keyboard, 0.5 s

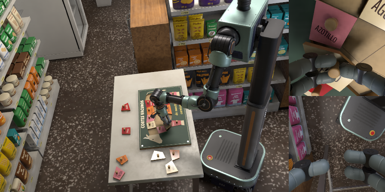R 388 1477 1711, 1 100 -6, 0 -6 -100, 18, tips 0 -18 129, 12 17 131, -12 17 130. L -48 1516 1263, 14 99 -8, -54 14 83, 2, tips 0 10 130, 12 -9 131, -12 -8 131. Base. Camera 2375, -9 70 71, 99 12 0

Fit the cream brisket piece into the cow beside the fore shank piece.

L> d2 f7 l1 x2
